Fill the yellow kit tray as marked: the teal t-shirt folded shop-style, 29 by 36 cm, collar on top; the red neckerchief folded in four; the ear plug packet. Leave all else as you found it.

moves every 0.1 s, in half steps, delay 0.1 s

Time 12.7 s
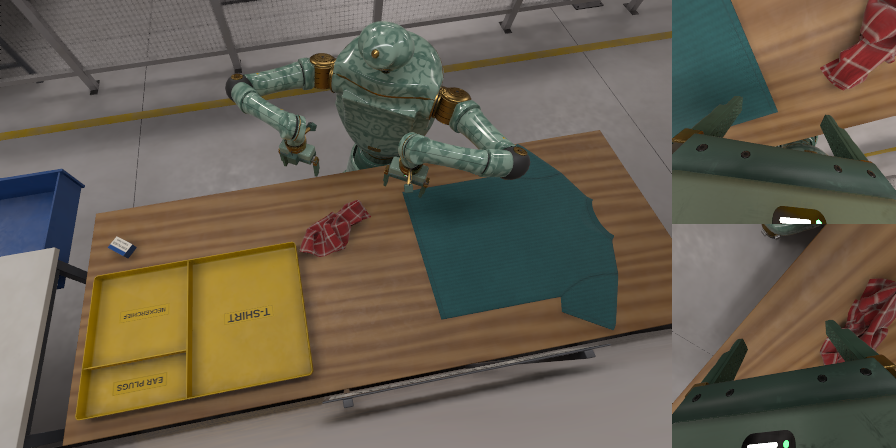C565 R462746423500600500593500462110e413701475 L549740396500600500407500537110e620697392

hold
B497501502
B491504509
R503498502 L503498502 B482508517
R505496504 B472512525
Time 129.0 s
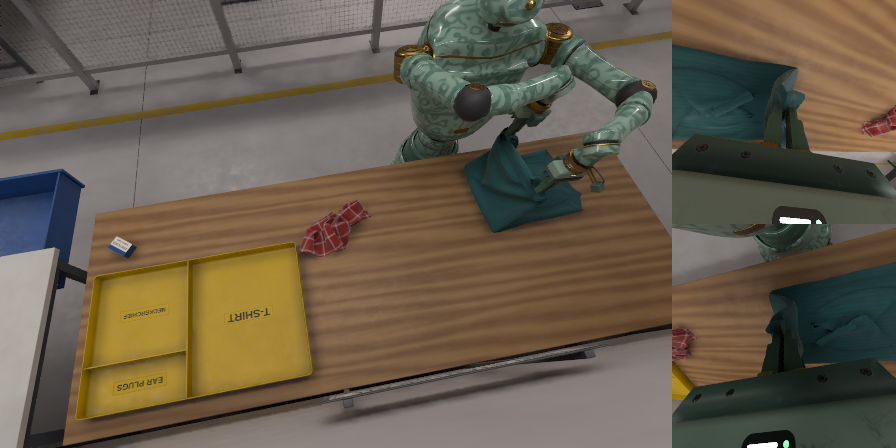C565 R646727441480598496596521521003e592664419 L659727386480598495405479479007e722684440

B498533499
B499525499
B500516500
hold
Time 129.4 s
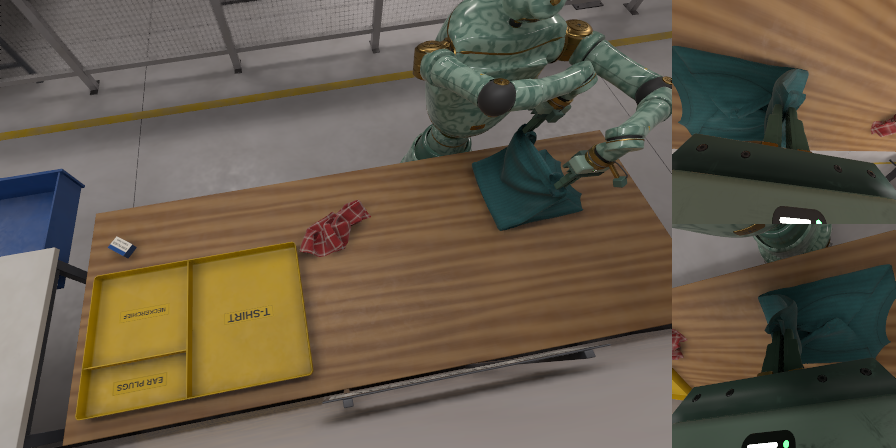C565 R659727444480598496596521521003e604664421 L671727389479598495404479479007e733684442

hold
hold
hold
hold
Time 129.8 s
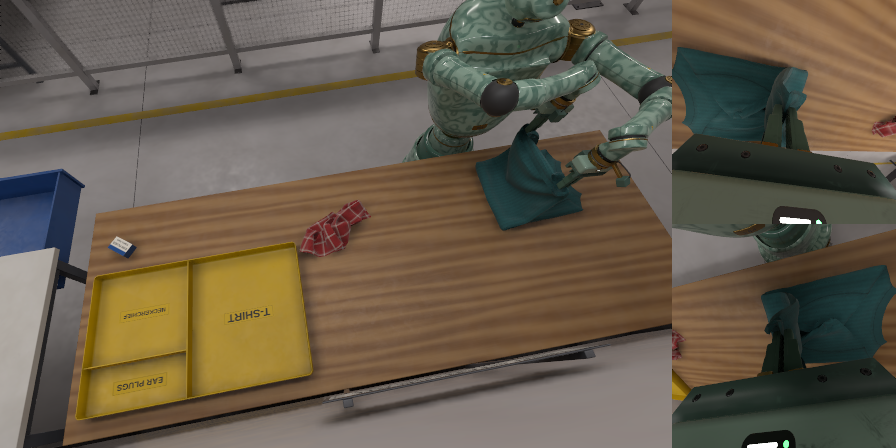C565 R659727444480598496596520521003e604664421 L671727389480598495404479479007e733684442

hold
hold
hold
hold
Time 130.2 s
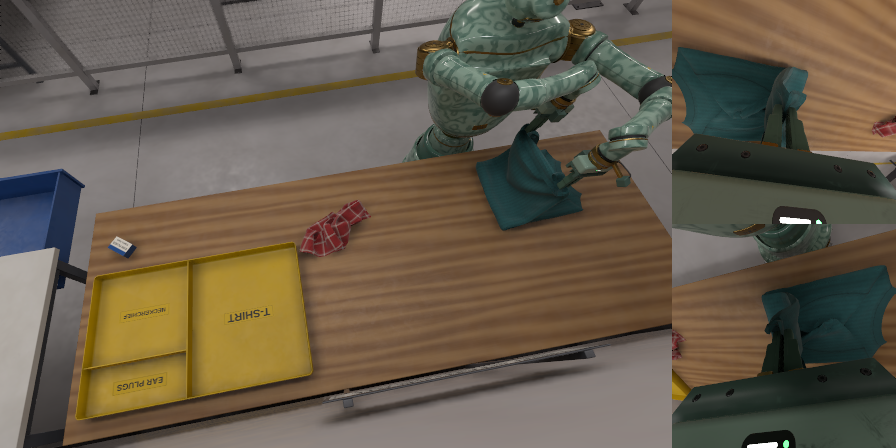C565 R660727444480598496596521521003e604664421 L672727389480598495404479479007e733684442

hold
hold
hold
hold
hold
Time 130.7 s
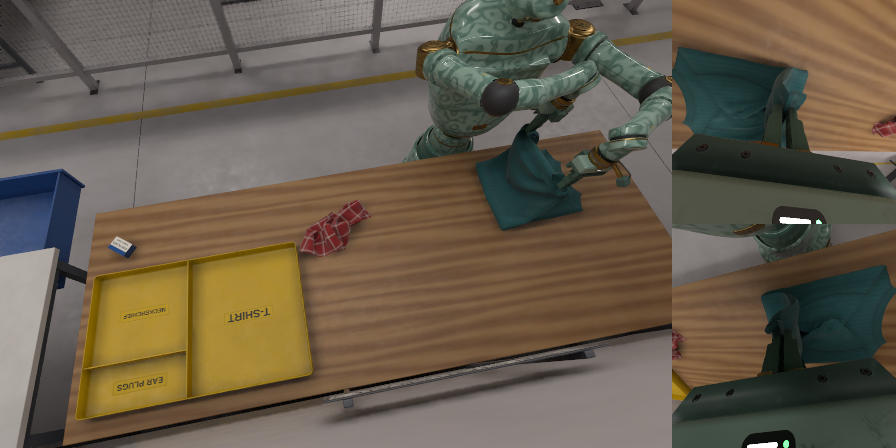C565 R660727444480598496596521521003e604664421 L672727389480598495404479479007e733684442

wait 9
R497500500 L497498500 B500501500
R493500500 L493498500 B500503500
R491498499 L491500499 B500504500
R491498499 L491500499 B500505500
R487498498 L487498498 B499506500
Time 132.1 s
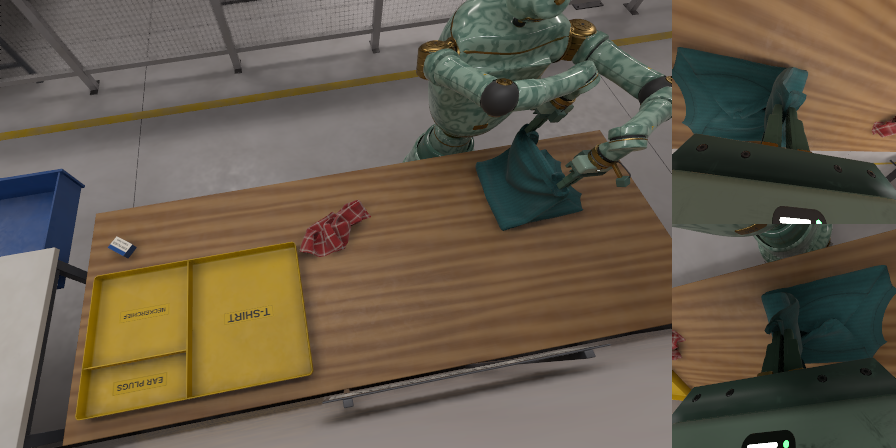C565 R659727444480598496596521521003e604663421 L672727388480598495404479479007e733684442

R484500498 L484498498 B499508500
R482500497 L481498499 B499509500
R482498497 L481500496 B500510500
R478498496 L478500496 B500510500
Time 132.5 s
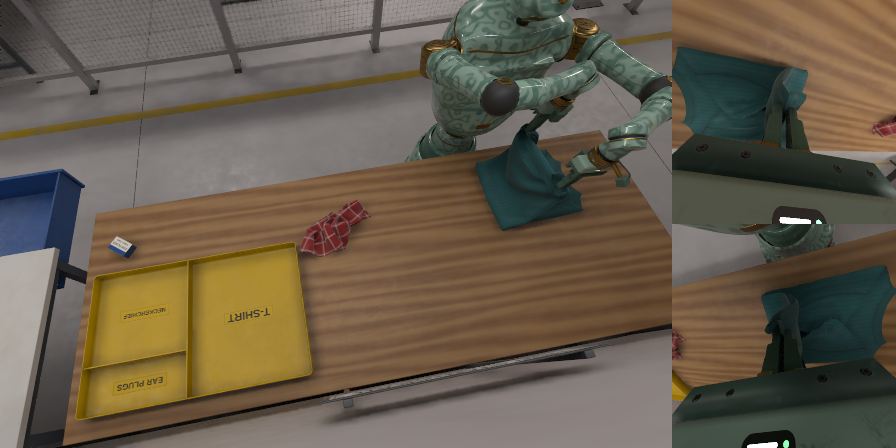C565 R659727444480598496596520521003e604663421 L672727389480598495404479479007e734683441

R476498495 L476498495 B499511500
R474498496 L474498496 B499513501
R474498496 L474498496 B499514501
R473500493e474506491 L475498494 B499514500
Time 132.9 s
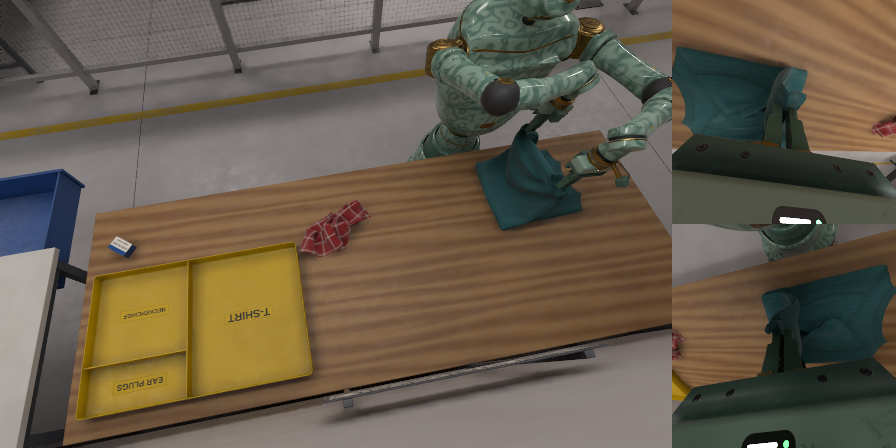C565 R659726444480598496596520521003e604662420 L671727389480598495404479479007e735683441

R470500493 L472500494 B499514500
R468498494 L468498494 B499515500
R469498495 L468498494 B499516500
R469500495 L469498495 B499516500
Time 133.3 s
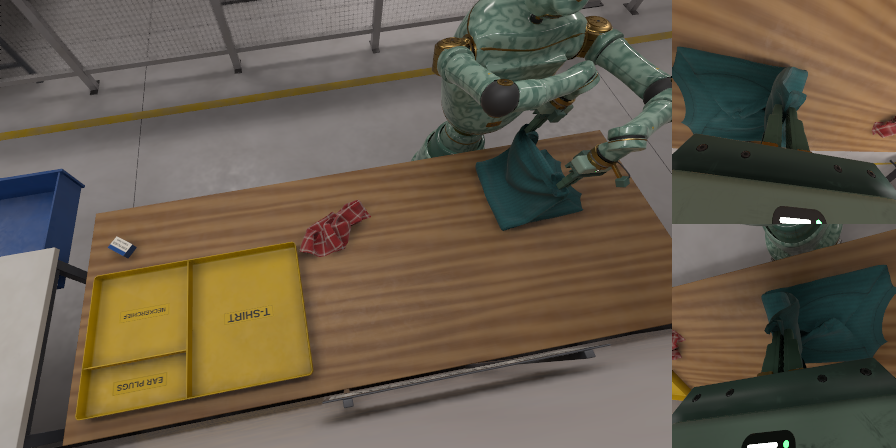C565 R659726444480598496596520521003e603663420 L671727388480598495404479479007e735683440

R468500494 L468498494 B499516500
R466498492 L466498492 B499517500
R468498494 L466498492 B499517500
R469500495e466506495 L468498494 B499517500
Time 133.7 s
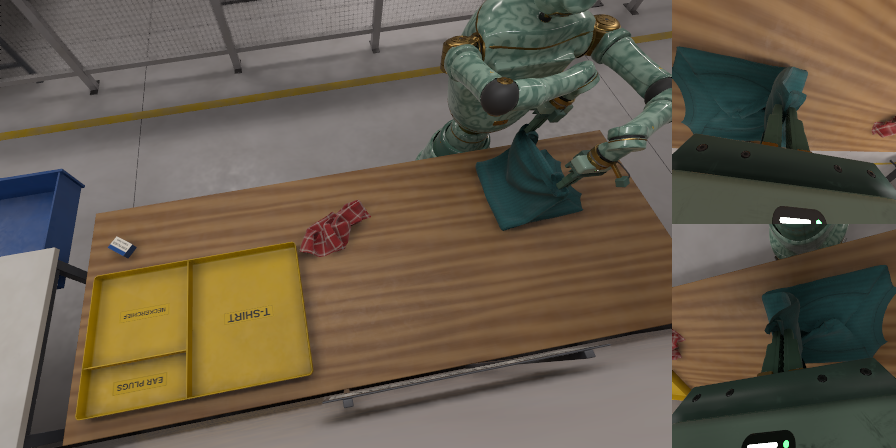C565 R659727444480598496596520521003e603662421 L671727389480598495404479479007e735682440

R468500494e465510494 L468498494 B499516500
R466498492 L468500494 B499516500
R468498494 L468500494 B499516500
R470500493 L469500495 B498516500
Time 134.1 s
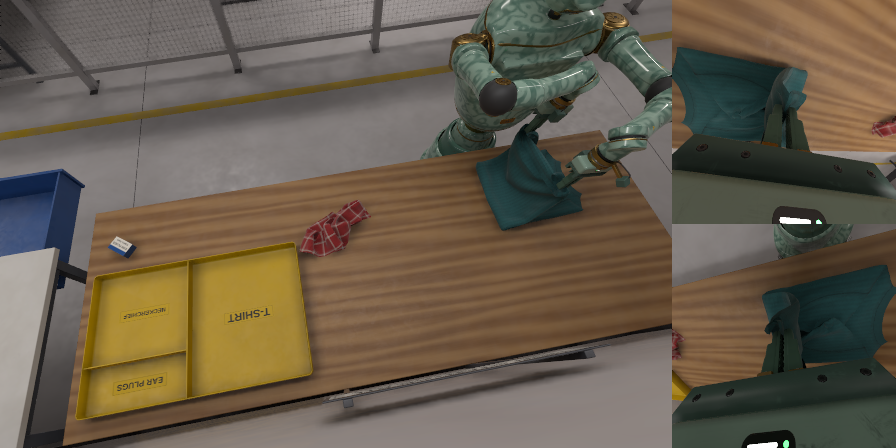C565 R659727444480598496596520521003e602664422 L671727389480598495404479479007e735682440

R473498493 L470498493 B499515501
R472498494 L472498494 B499514501
R472500494 L473498493 B499513500
R474500496 L474498496 B499513500
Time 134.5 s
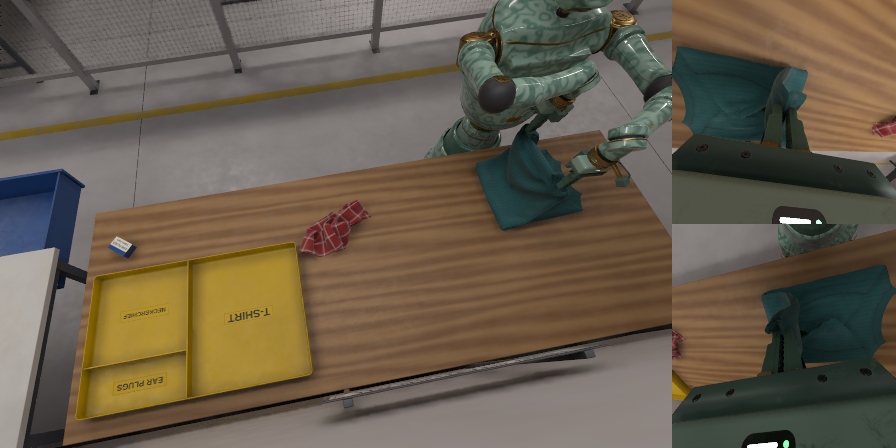C565 R659727444480598496596520521003e602664424 L671727388480598495405479479007e734682441

R476498495 L475498497 B499512500
R478498496 L479498495 B499511500
R480500497 L481498496 B500510500
R482500497 L480498497 B500509500
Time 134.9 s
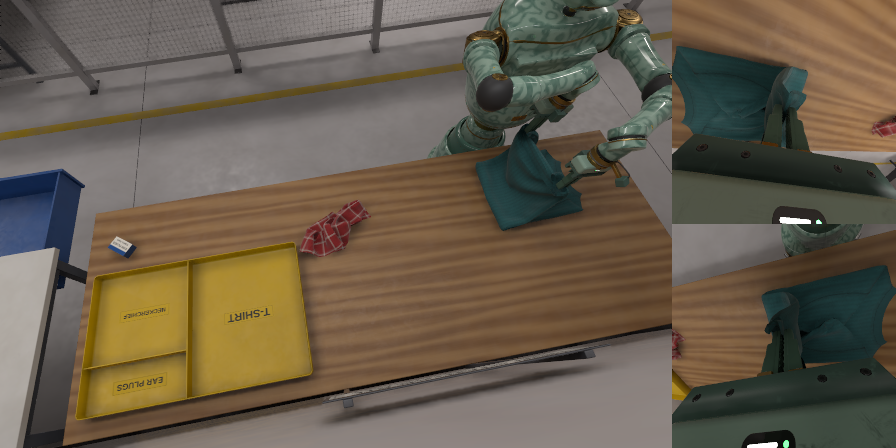C565 R659727444480598496596521521003e601664426 L671727389480598495404479479007e733681442

R485498497e483512500 L485500497 B499508500
R487498498e484506501 L487498498 B499507500
R488500499e489504502 L488498499 B500506500
R491498499e489500502 L490498500 B500505500
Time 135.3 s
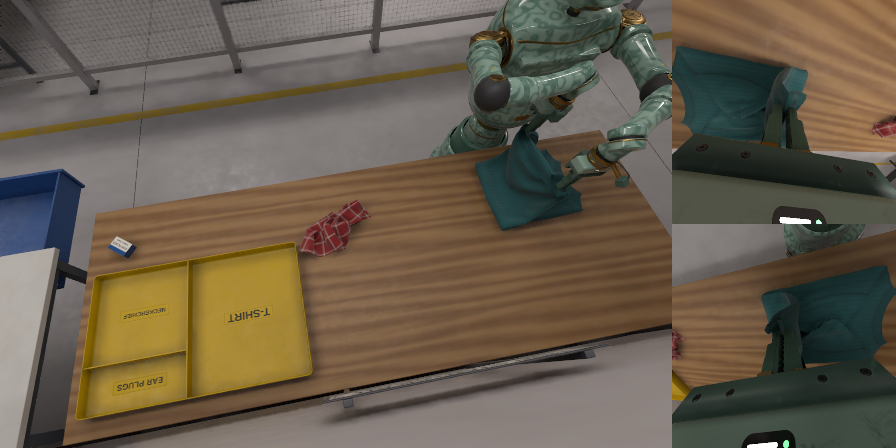C565 R659726444480598496596521521003e601665428 L671727388480598495405479479007e732681443

R493500500 L493502500
B500502500
hold
L500498500
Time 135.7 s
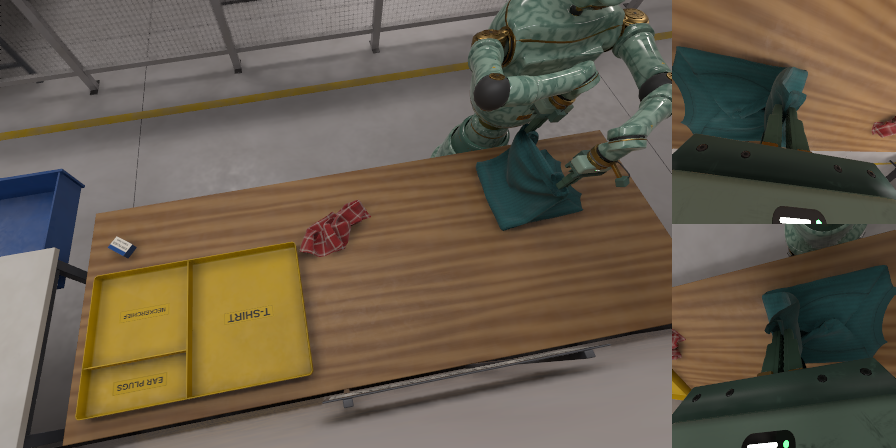C565 R659727444480598496596521521003e601666428 L671727389480598495404479479007e732682444

hold
hold
hold
hold
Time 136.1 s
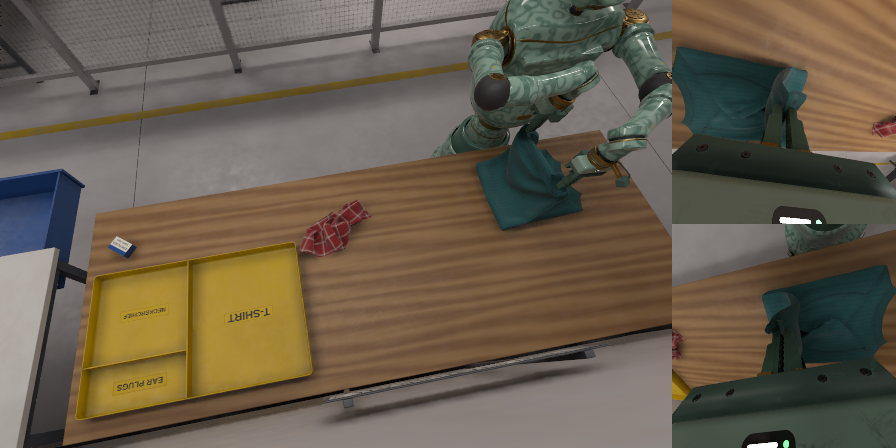C565 R659727444480598496596521521003e601665428 L671727388480598495405479479007e732681444

R509508504499500502500 L509508504499500502500
R518518506499500504500 L521518505499500504500
R530526507498500506500 L532526506500500507500
R534532508497500508500 L536530509499500509500
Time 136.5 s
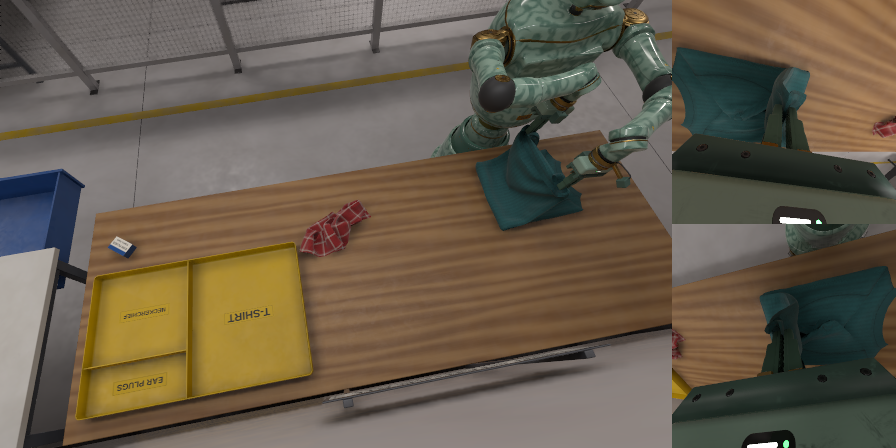C565 R663730445477597495595524521003e607666426 L675731389477597494405476479007e739684443

R534536508499500509500 L535534510499500509500
R533536509499500509500 L533534509499500509500
R533536509497500508500e560524492 L534534508499500509500
R533536509497498508500 L533536509499500509500
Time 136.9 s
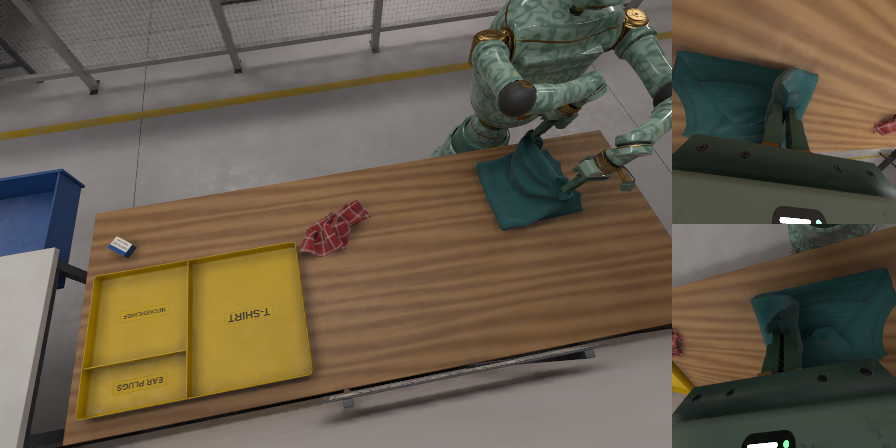C565 R670739447470595494593530521003e621670424 L683738391471595493407470479007e752691444

R531536508497498508500 L533538509499500509500
R531536508497500508500 L533536509499500509500
R531538508498500506500 L531536508500500507500
R531538508498500506500 L530538507500500507500
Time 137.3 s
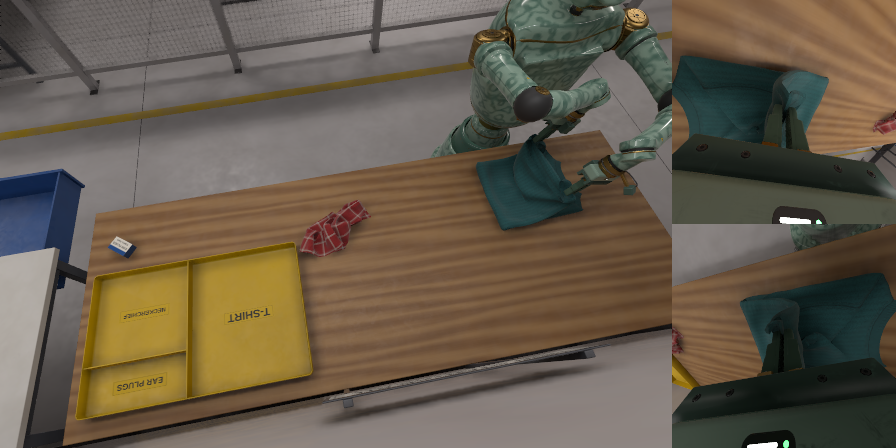C565 R677747448465593492591536521003e634675424 L690747393465593492409464480007e762699447

R529538508498500506500 L530538507498500506500
R529540508498500506500e547538507 L529538508497500508500
R530540507498500506500 L529540508499500509500
R529540508498500506500 L530542507500500507500
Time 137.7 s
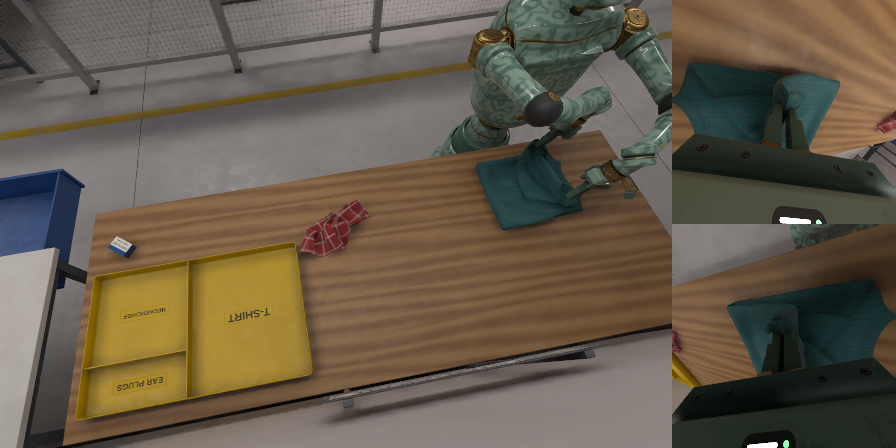C565 R684756450460591491589541520003e644682426 L697756395460591491411459480007e770706451

R529540508498500506500 L527540507498500506500
R527540507498500506500 L527540507497498508500
R527540507498500506500 L527540507499500509500
R527542507498500506500 L527542507498500506500
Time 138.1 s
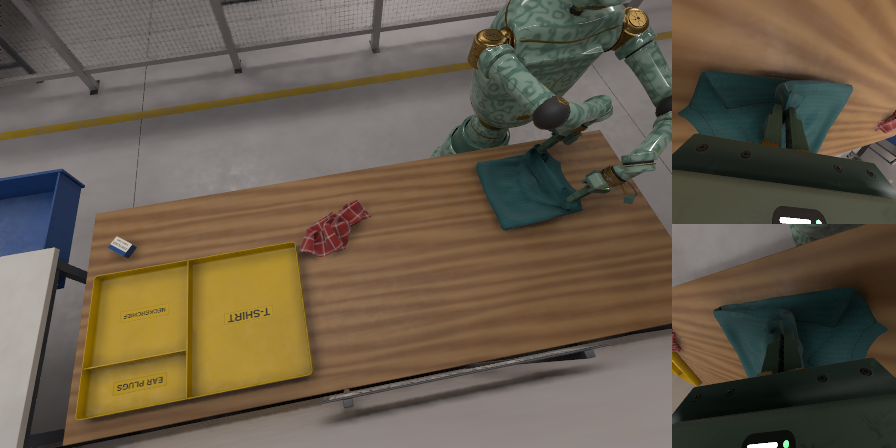C565 R690765451455589490586546519003e654689429 L703765396455589490414454481007e775713456

R527542507499500504500e531542518 L525542506499500504500
R524540508499500504500 L522540507499500504500
R518532506 L519532504499498504500
R512522504499498502500 L514522505499500504500
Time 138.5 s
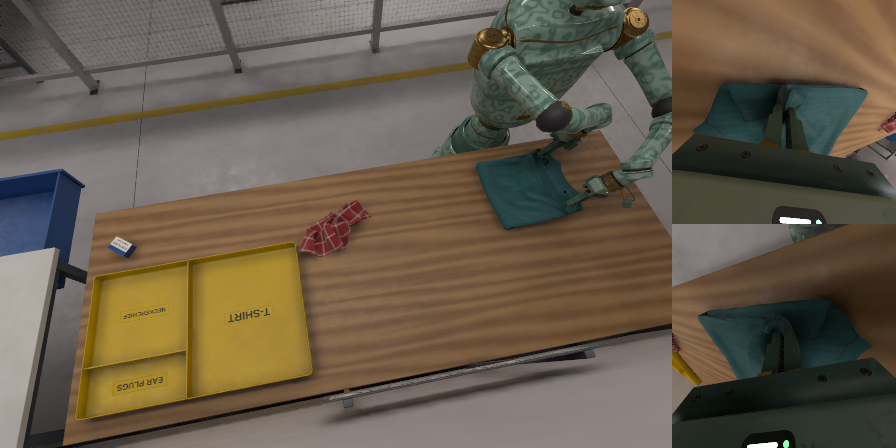C565 R695774453451587489585550519003e661697433 L708774397452587489415451480007e778719460

R506510502 L506510502499500502500
R502502501 L502502501
hold
hold
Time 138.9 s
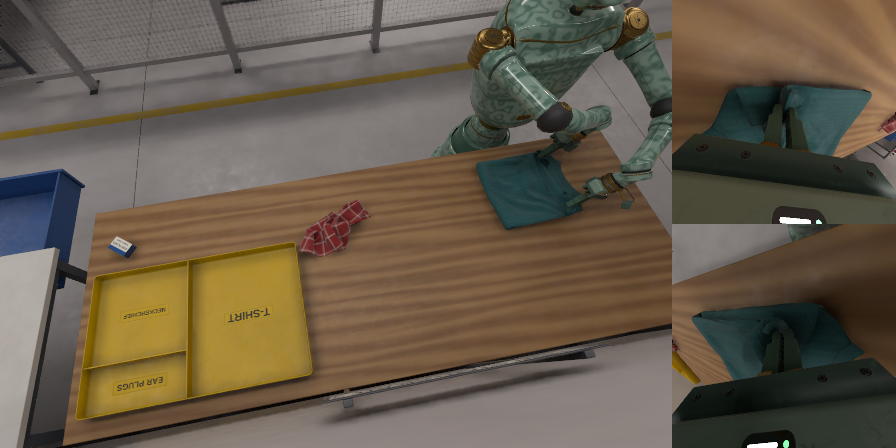C565 R696776453451587489584550520003e662698434 L709776398451587489415450481007e779720461

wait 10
R501504508 L500504503
R503508512500500500521 L500508503500500500517
R503506510 L503504502
R502500504501500496500 L503500502501500496500
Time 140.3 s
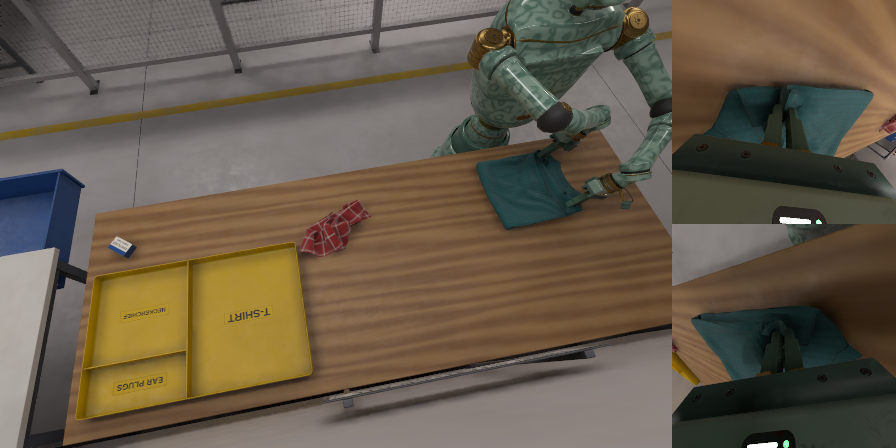C565 R697777454451587489584550520024e663699435 L709777398452587489415450481024e779720461

R509498504503500485500 L510498503503500485500
R516498505505500476500 L515498503505500476500
R524498505506500475500 L524498505506500475500
R530500507507500473500e469524488 L529500508507500473500
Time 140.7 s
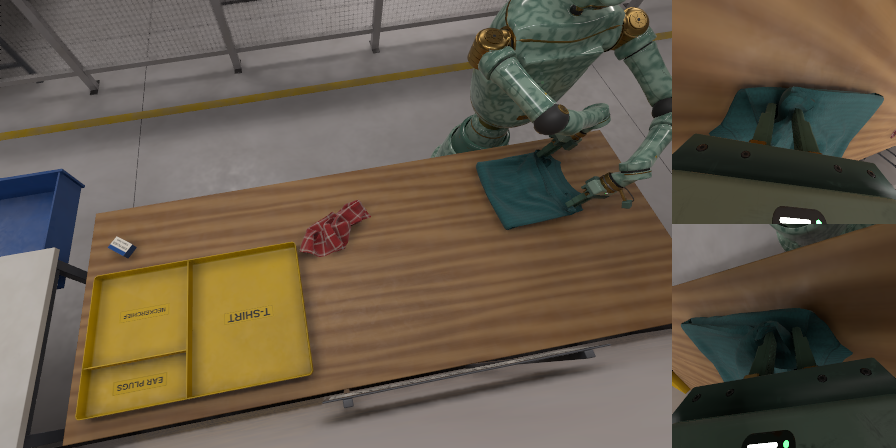C565 R699777455463592491590538521024e658700432 L712777398463592491410462479024e778716458

R533502509506500472500e470530490 L533502509506500472500
R533504509504500474500 L533502509504500474500
R535502510505500476500 L533502509506500475500
R535498510505500476500 L533498509507500478500
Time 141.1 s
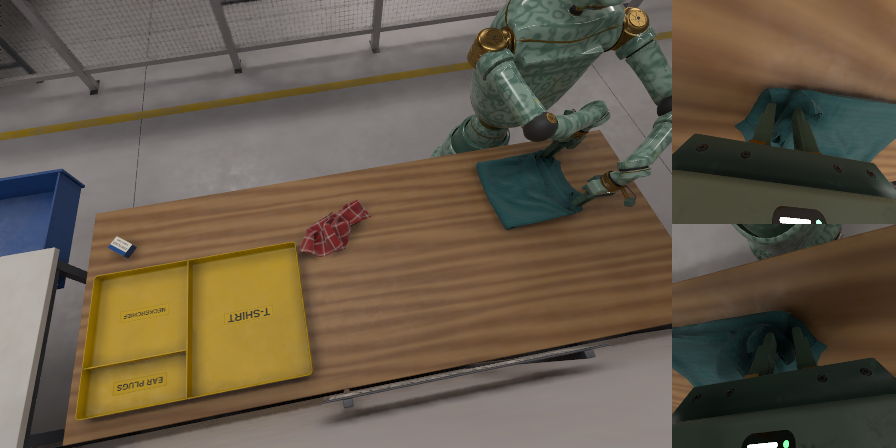C565 R707777457482598496596519522024e652706431 L719777400482598495404481478024e776711456

R529488508504500481500 L530488507504500481500
R521474505503500485500 L522474507503502485500
R510454503503500485500 L509454504505502486500
R499436502504500488500 L499434502504500488500
